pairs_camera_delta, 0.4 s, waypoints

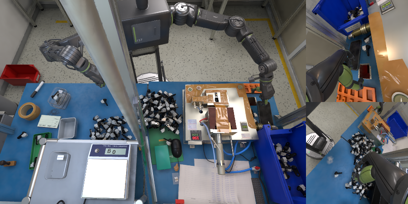R -275 -102 885, -25 43 87, 97 13 21, 6, tips 15 32 125, 15 62 126, 6 43 75, -10 40 66, -21 39 59. L 632 -22 1051, 0 35 94, -44 -84 31, 40, tips 15 -9 116, 15 -85 117, 6 -43 74, -10 -41 64, -22 -39 59. Base. Camera 1014, -3 -41 -91

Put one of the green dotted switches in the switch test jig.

R: position x=+0 y=+0 z=+0 thumb thumb_x=+0 thumb_y=+0 thumb_z=-1 index index_x=+0 index_y=+0 index_z=+0 middle middle_x=+0 middle_y=+0 middle_z=+0 ring ring_x=+0 ring_y=+0 ring_z=+0 little little_x=+0 little_y=+0 little_z=+0 | L: position x=-17 y=-47 z=-103 rotation rx=-0.2 ry=-0.2 rz=+0.7 thumb thumb_x=+0 thumb_y=+0 thumb_z=+0 index index_x=-1 index_y=+1 index_z=+0 middle middle_x=+0 middle_y=+0 middle_z=+0 ring ring_x=+0 ring_y=+0 ring_z=+1 little little_x=+1 little_y=+0 little_z=+0 | base forward=+0 left=+0 turn_left=+0.0
